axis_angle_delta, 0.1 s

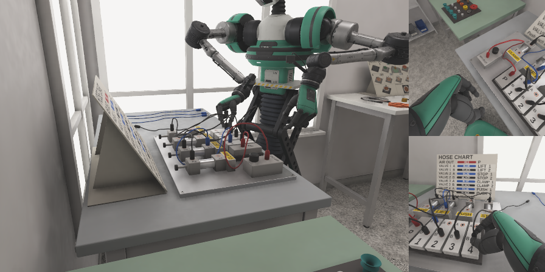R 436 51 70, 43 43 -79, 78 -62 9, 0, tips 17 40 124, 16 61 127, 6 45 62, -10 43 56, -22 42 51. L 423 289 118, 2 -59 -81, -61 -65 46, 14, tips 15 -26 125, 15 -68 125, 6 -44 74, -10 -40 66, -22 -39 60. Base. Camera 1265 700 365, -70 -65 -31, -68 73 0

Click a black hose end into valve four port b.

right position: 0.0 0.0 0.0; rotation: -0.18 0.98 0.10 0.9; thumb: 0.1 2.8 -1.3; index: 0.5 -3.6 -1.7; middle: 0.0 -0.1 0.0; ring: -0.1 0.0 0.0; little: 0.0 0.0 0.0
left position: 0.1 0.0 0.0; rotation: -0.22 0.98 0.05 0.1; gripper: 1.4; thumb: 0.0 0.0 0.0; index: 0.0 0.0 0.0; middle: 0.0 0.0 0.0; ring: 0.0 0.0 0.0; little: 0.0 0.0 0.0
base: 0.0 0.0 0.0
